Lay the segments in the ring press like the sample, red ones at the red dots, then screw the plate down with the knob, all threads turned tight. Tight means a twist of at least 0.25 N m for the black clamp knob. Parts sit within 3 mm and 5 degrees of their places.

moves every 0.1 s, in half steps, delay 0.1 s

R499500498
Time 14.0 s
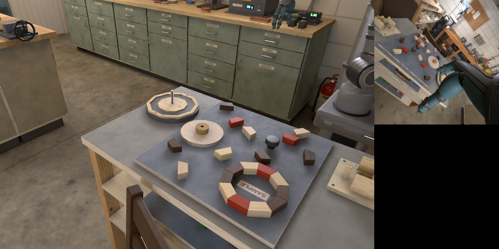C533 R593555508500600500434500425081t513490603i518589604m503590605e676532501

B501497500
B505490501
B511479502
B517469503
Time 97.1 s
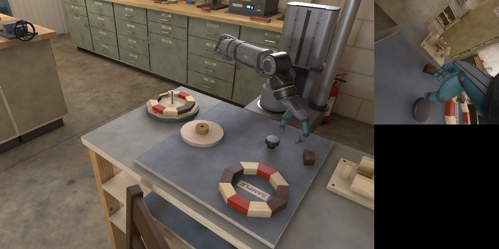C533 R584615414488599490566500425044t513511604i518567605m504568605e544579509

R554512451495430503500e517508415
R545518457494438502500e520506423
R532524468494450502500e518506444
R521526481496464501500e511506466
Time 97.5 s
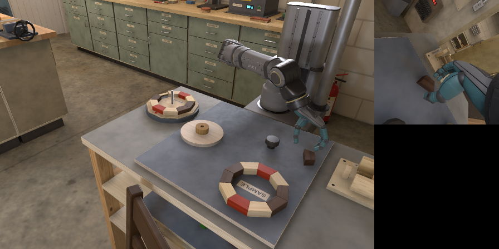C533 R593617406491598483590500455044t513511604i518567605m504568605e547580496

R509520492
hold
hold
hold
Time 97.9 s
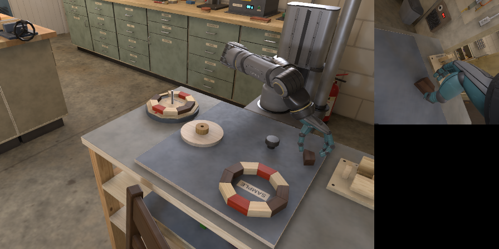C533 R596620403494598480595500470044t513511604i518567605m504568605e548580491

hold
R498512501t500504500i500497500m500497500
R498524501t500510500i500492500m500491500
R497528499t500513500i500488500m500488500
R497524499t500511500i500488500m500488500e499498503
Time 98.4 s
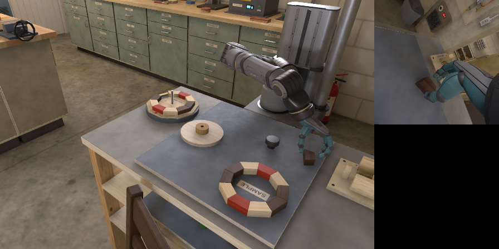C533 R596622403494598480595500470036t513515605i518564605m504564606e548581491

Rt500504499i500497499m500498499
R498508501t501511497i499495498m500498498
Rt502518494i499491497m500496498
R498500501t502518494i500490497m500495498
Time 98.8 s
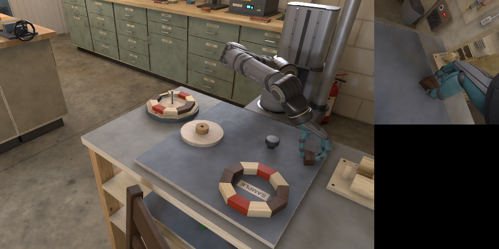C533 R596625403494598480595500470024t512521605i518558605m504558605e548581492

R498476501t502518495i500488497m500493498e507480507
R492448506498504501500e510468515
R469416526498510501500
R442400550500516500500
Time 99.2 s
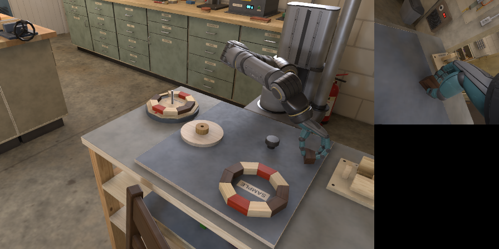C533 R596622403494598480595500470023t513522604i518557605m503558605e548579492

R411410576500518500500
R391432592502520499500
R377458604502520499500e483506623
R371476608502520499500e487518626
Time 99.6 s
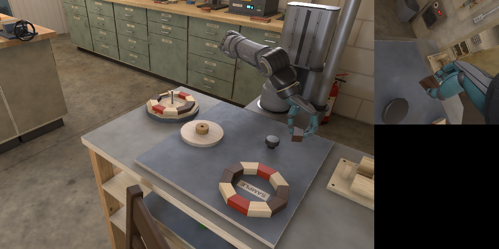C533 R584608413492598480592500461023t513522604i518557605m503558605e547573506

R367490611500520500500e493528624
R367496613500522500500e501530618
R365500614500522500500e514522612
R365500614502522499500e524510602
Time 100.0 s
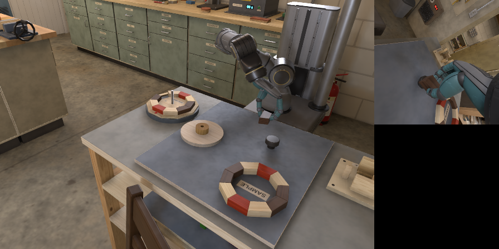C533 R563605430490598481587499451023t513522604i518557605m503558605e546577525

R364500613502520499500e529508592
R366500612502520499500e529504574
R366502612501520502500e531498563
R366502612501522502500e528498551
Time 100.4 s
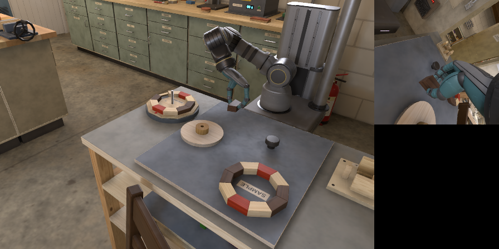C533 R542605448489598482581499441023t513522604i518557605m503558605e550579540

R366500612501522502500
R366500612502522499500
R366500612502520499500
R364502613502520499500
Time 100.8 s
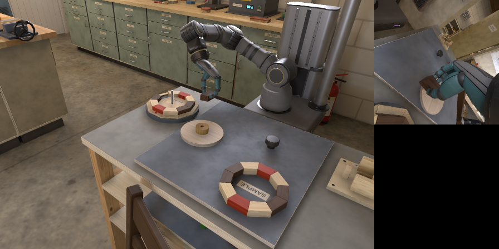C533 R521605465487598484573499432023t513522604i518557605m503558605e553579547

R366502612500522500500e490502485
R366502612501522502500e482500471
R366504612501522502500
R371514606501520502500
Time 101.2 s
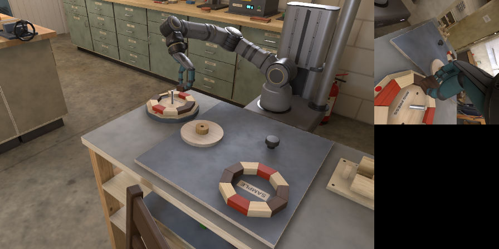C533 R500605483486598485565498424023t513522604i518557605m503558605e552580546

R398546585503518501500
R430576558e478530471
R463586530503508501500e491526501
R482576512e502518513
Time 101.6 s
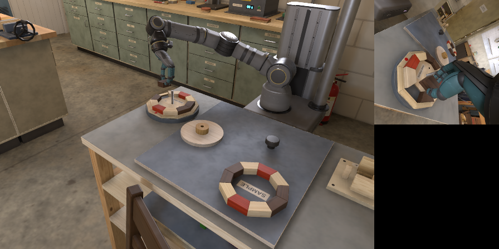C533 R483610498484598487557498418023t513522604i518557605m503558605e546584538

R493550505e503510515
R498528501e504504509
hold
hold
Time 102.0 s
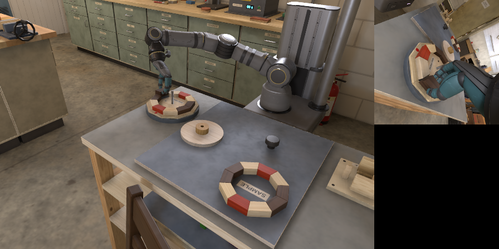C533 R480620500484598487556499417023t513522604i518557605m503558605e546586540

hold
hold
R501498494
R503498491503500501500
R506498488
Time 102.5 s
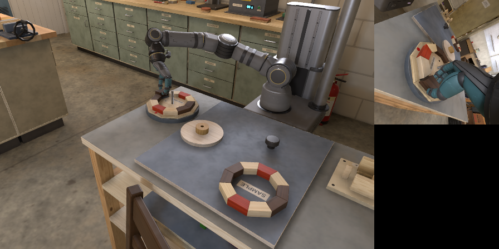C533 R480621500484598488556499417023t513522604i518557605m503558605e547586540

R508500487
R505504489
R504508492
R502510496
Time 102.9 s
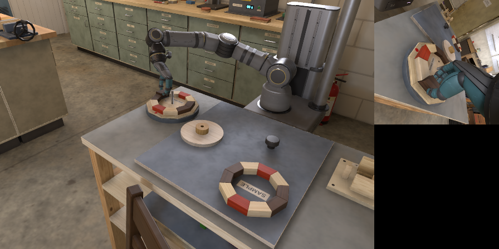C533 R481621498483598489556500417023t513522604i518557605m503558605e547586541

R500514500
R500512500
hold
hold
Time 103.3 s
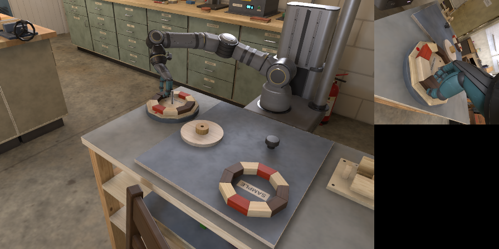C533 R482623498484598489556500417023t513522604i518557605m503558605e547586542

hold
R499502498t502514496i499491498m500496499
Rt500505499i500497499m500499500
Rt500499500i500501500m500501500
R499500498t500499500m500501500
R500498500t500498500i500502500m500502500
R500492500t500498500i500502500m500502500
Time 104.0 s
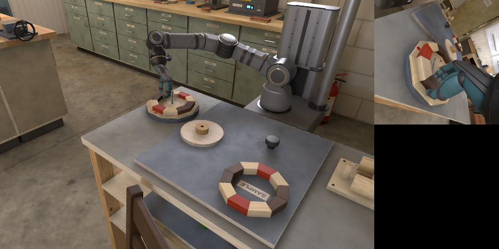C533 R482623498484598489556500417027t513520604i518559605m503559605e547587542

R500470500t500494500i500506500m500505500
R501444494500502500500t500489500i500511500m500510500
R514416474502506499500t500485500i500515500m500515500
R528404449502512496500t500488500
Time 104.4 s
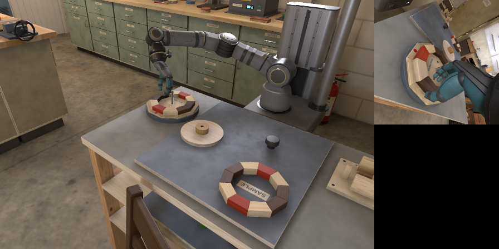C533 R482618498484598489555500417043t512512605i518568605m503567605e547585541

R551422412504520492500
R569452382505526489500
R582478361505528489500
R588492352505530489500
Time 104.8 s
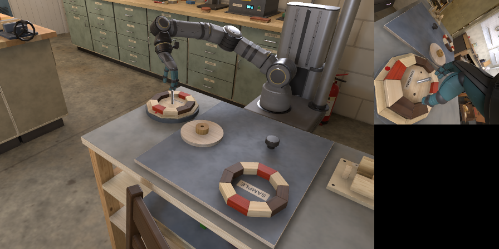C533 R489607484486599493546500411061t512502605i518576605m503576605e550578540

R590498348504530488500
R590502348504530488500
R587506348503532486500
R587512351503532486500
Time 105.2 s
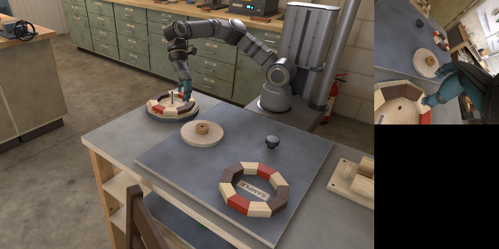C533 R503606461491600498531501405062t512502605i518576605m503576605e553571538

R579530364501530487500
R568546383500526490500
R548556418500520493500
R529558451498514494500
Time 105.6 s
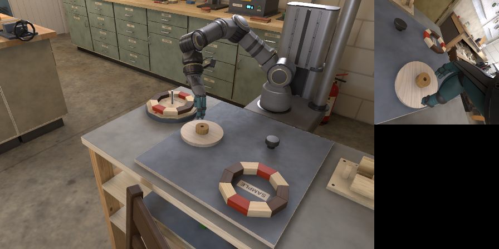C533 R515611440498600500516501401062t512502605i518576605m503576605e554566530

R513542477
R506524491499504498500
hold
R500502500
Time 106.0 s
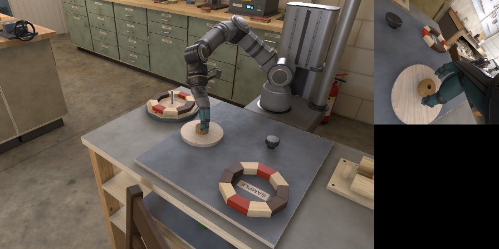C533 R518617436500600500511500401062t512502605i518576605m503576605e553566528

hold
hold
R498516501t500505500i500494500m500494500
R498530501t500511500i500489500m500489500
R498536501t500512500i500488500m500488500
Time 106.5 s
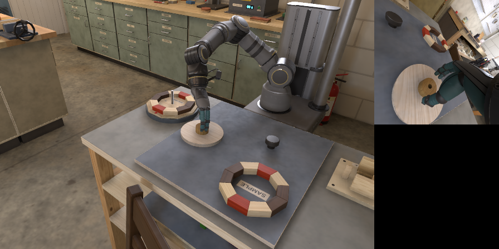C533 R518618436500600500511500401056t512505605i518573605m503573605e553566528

R500528500502502499500t500511500i500488500m500488500
R500518500t500509500i500495500m500495500
R500510500t501502500m500499500
R500506500500500500500t501512497i500492498m501497498
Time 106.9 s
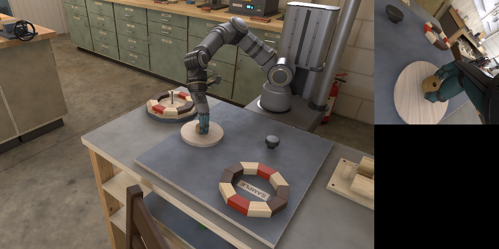C533 R518622436500600500510500401038t512513605i518564606m503563606e552567528

R500500500t502522495i499485497m501493498
R500480500t502525494i499484496m500492498
R498454504t502526493i499482495m500490497
R486422522i500481495
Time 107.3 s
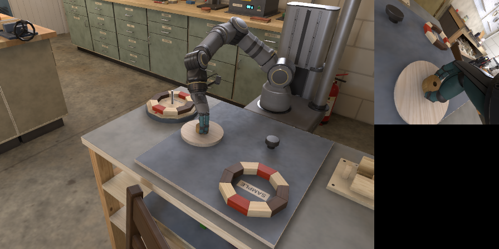C533 R518622436500600500510500401036t513514604i518564605m503563605e552567528

R473402545i500482496m501491498
R458406573
R445424596
R436450615
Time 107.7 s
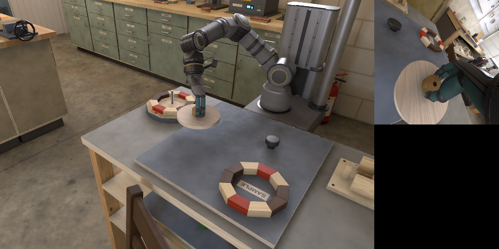C533 R513608443500600500510500401036t512515604i519563605m504563605e555565530

R430470624
R429486626
R427494627
R430498621
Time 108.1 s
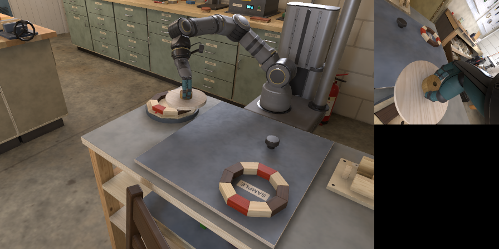C533 R503603462500600500510500401036t512515604i519563605m504563605e556567537

R438500611
R451502587
R464504564
R479502536
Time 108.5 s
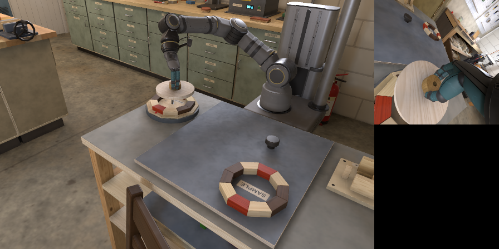C533 R493603479500600500510500401036t512515604i519563605m504563605e555571541

hold
hold
hold
Rt504526493i498481495m500490497
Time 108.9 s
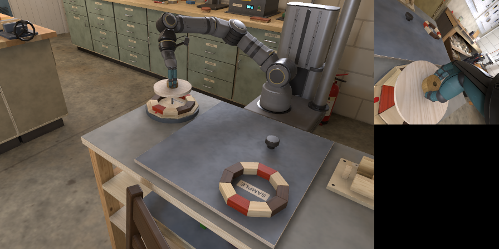C533 R491603483500600500510500401036t512515604i519563605m504563605e554572542

hold
R500500500
R499504498498498501500
R497508499
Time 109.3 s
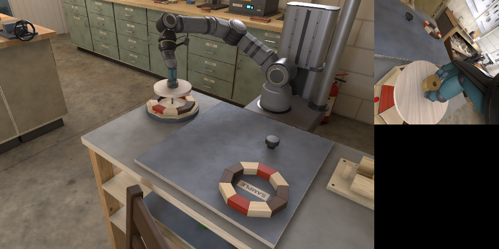C533 R491604483500600500510500401036t514514605i517563605m503562605e554572542

R497510499
R499512498
R500514500
R500514500t501526493
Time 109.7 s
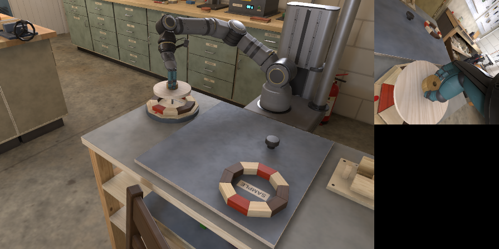C533 R491605483500600499511499401036t514514605i517563605m503562605e554573542

R500514500
R500514500
R502514499
R500514500
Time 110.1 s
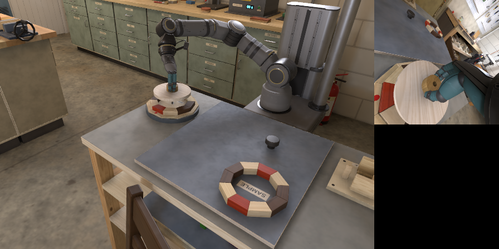C533 R491608483500600499511499401036t514514605i517563605m503562605e554573543

R499514498
R499514498
R501514497
R502514499t500526493
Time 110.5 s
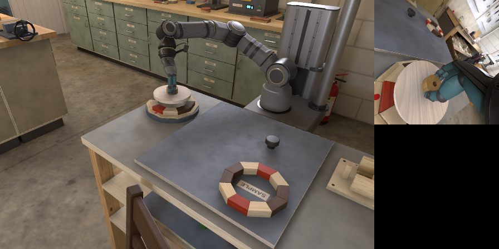C533 R491610483500600499511499401036t514514605i517563605m503562605e554574544

R500516500
R500516500
R500516500
R502514499
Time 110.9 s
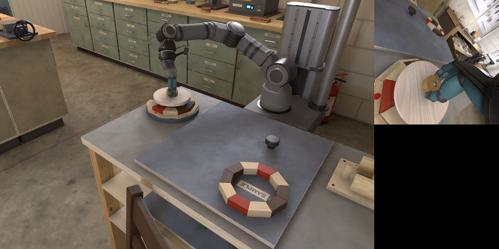C533 R491613483500600499511499401036t512514604i517563605m503562605e554575544

R502514499
R499512498
R499508498
hold
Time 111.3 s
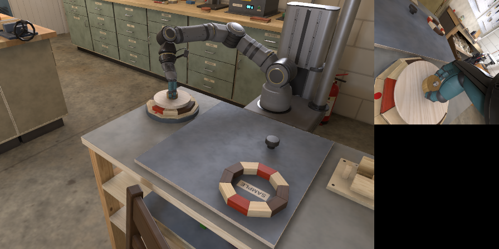C533 R491615483500600499511499401036t512514604i517563605m503562605e554576545

hold
R500500500
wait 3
R500502500t502520496i500486497m501493498
Rt500507499i500495499m500498499
Rt500499500i500501500m500501500
Rt500499500m500501500
R499500498t500499500i500502500m500502500
R501494497t500498500i500502500m500502500
R502472496t500495500i500506500m500505500
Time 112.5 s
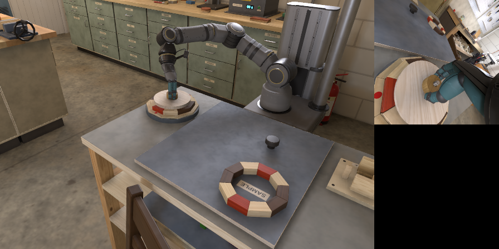C533 R491616483500600499511499401041t512512605i518566605m503565605e554576545

R510448490t501490500i500510500m500510500e510474490
R544442465500498500500t501491500i500509500m500511500e525458495
R581450437e538450503
R611468414500496500500t500498500m501503500
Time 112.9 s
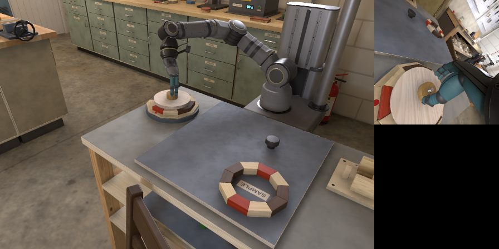C533 R494609480499600499511499401060t512503605i518576605m503575605e555573544

R625482402500496500500
R631492398
R633498397500496500500
R636500397501496497500
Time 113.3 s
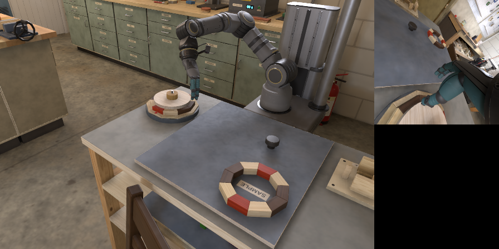C533 R513606465499600500513500401063t512502605i518577605m504577605e562565545

R636502397501496497500
R634502398499496498500
R634502398499496498500
R633502397499496498500
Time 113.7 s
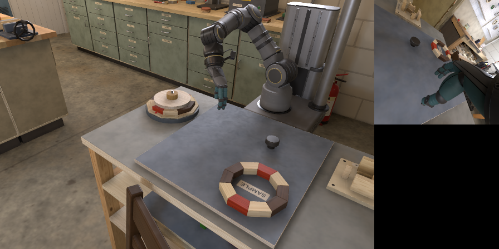C533 R535606448499600500515500401063t512502605i518577605m504577605e568558542

R633502397500496500500
R633506397500496500500
R631514401500496500500
R619530408499496498500
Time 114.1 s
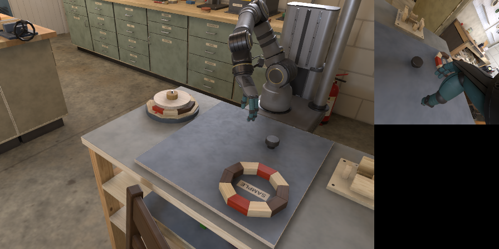C533 R556606432499600500517500402063t512502605i518577605m504577605e572551533

R602546423e515480429
R572556446
R542556469499498498500
R517540486
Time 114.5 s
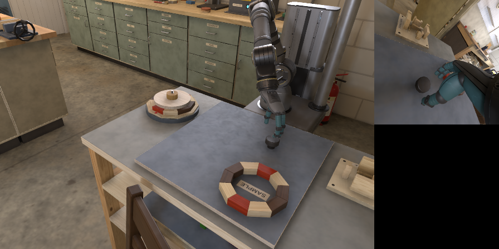C533 R571613420500600500519500402063t512502605i518577605m504577605e575547521

hold
hold
hold
hold
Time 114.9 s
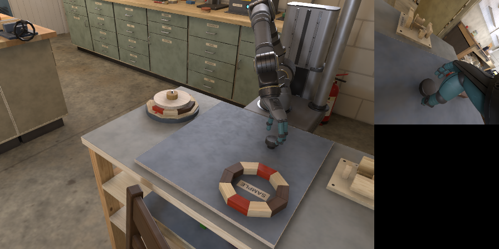C533 R572617419500600500519500402063t512502605i518577605m504577605e574547518

R500516500t500502500i500497500m500497500
R500530500t500507500i500492500m500492500
R500534500t500511500i500488500m500488500
R497528499t500511500i500488500m500488500
Rt500510500i500489500m500489500
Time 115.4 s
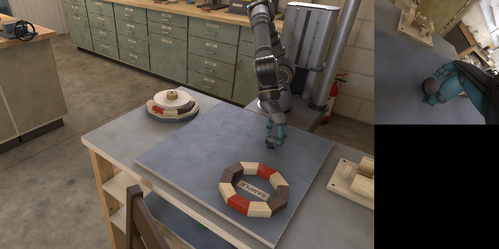C533 R573621419500600500519500402049t512508605i518569605m504569606e573548518

Rt500509500i500495500m500494500
R498504501t500503499m500499499
R498500501t501514497i499491498m500496498
R497480502501498502500t502523494i499485496m500492497
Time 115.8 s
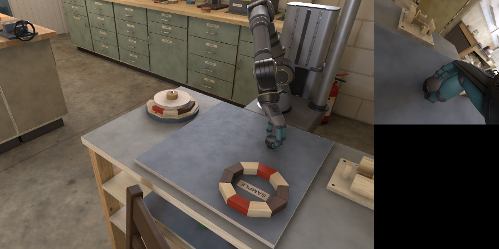C533 R573622419500600500519500402038t513512605i518563606m504563605e573548517

R490452507501496502500t502525494i499484496
R470420523500494500500t502526493i500482495m500489497
R443402544500490500500
R413410567500486500500
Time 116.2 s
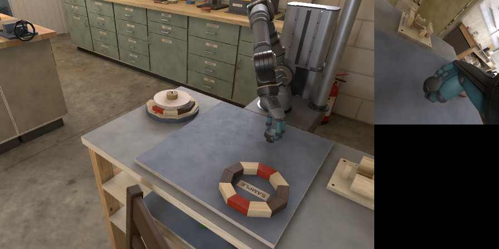C533 R570615421500600500522500402036t513514604i518562605m503562605e573548519

R391430585500484500500
R377456597500484500500
R370474601500486500500
R366488604500486500500
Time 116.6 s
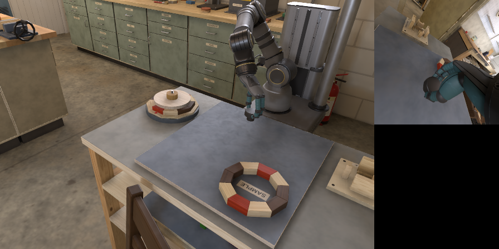C533 R554604434500600500529500404035t513514604i519561605m503562605e569552531

R366496604502484499500
R366500604502484499500
R366502604502484499500
R367502606500484500500
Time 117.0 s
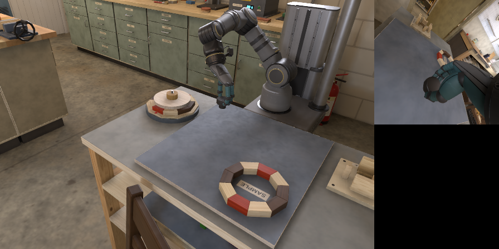C533 R533603450500600499537499407035t513514604i519561605m503562605e563560539

R367504606501486502500
R366504604503486501500
R369504602503486501500
R374502596503486501500
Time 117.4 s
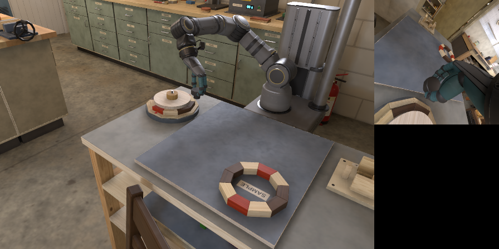C533 R512603467500600499544499410035t513514604i519561605m503562605e557568540

R386504588503486501500
R409506569503488501500
R435506550
R462506529
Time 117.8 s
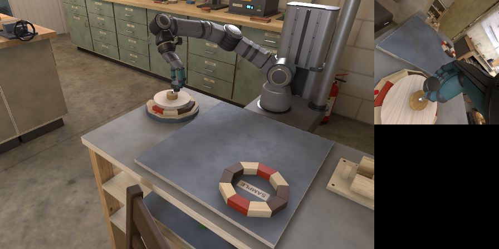C533 R495603480500600499551499414035t513514604i519561605m503562605e549575533

hold
R493502505500498500500t501523495i498484496m501491498
Rt500518496i498487497m501492498
hold
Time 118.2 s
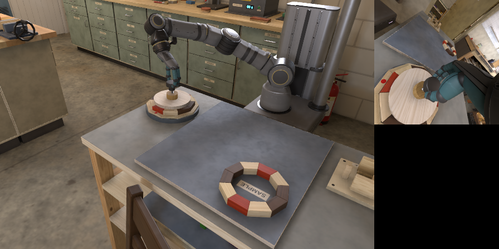C533 R491604483500600500552500414036t513514604i518561605m504562605e546578528

Rt501519496
R500498500501500502500t501520496
R502500499502500503500
R503504498503502505500t501521496i500486497
R503508498t502522496
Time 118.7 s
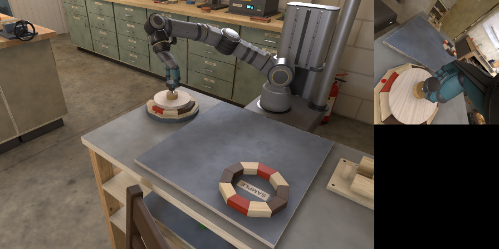C533 R491604483499600500552500415036t512513604i517561605m504562605e546578528

R502510499t502523495
R502512499i499486496
R502514499t502524495i499485496m500491498
R499500498t503526493i499484495
